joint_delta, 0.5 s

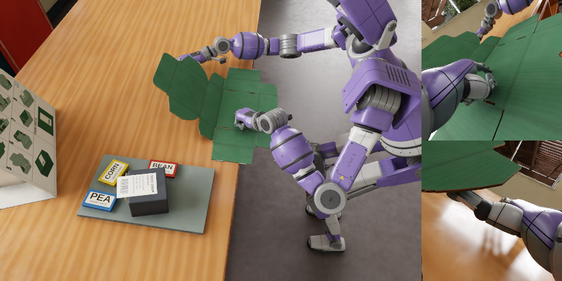R joints 83 29 -35 63 67 -33 -17, 756 -182 729, 37 30 -88, 84 28 46, 96, tips 122 28 40, 27 143 97, 4 153 102, -18 145 97. L joints 52 40 -25 130 48 -67 1, 468 87 740, 15 -16 -97, -67 71 -22, 0, tips 33 -78 95, 30 -116 119, 5 -40 64, -10 -38 59. Torso joints 255. Base. Camera 467 1089 1737, 8 -68 -73, -99 -14 2

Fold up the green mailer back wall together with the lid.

R483557499638539406510499t501502493i500500500m500500500r500500500 L438465493542351494590500t500500501i499517507m500500500r500500500
